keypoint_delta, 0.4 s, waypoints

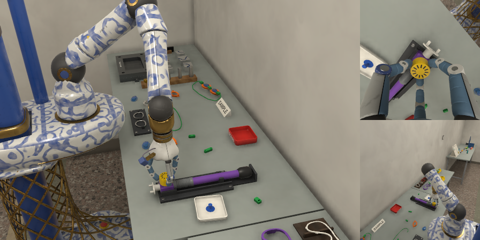R -81 754 935, -1 100 0, -35 0 94, 39, tips 0 -27 147, 24 14 147, -23 14 147. Base. Camera 819, -2 50 86, 100 5 0

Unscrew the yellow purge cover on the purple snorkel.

R500501500498500520502500481t500520491i477486487m522488488 B500500500
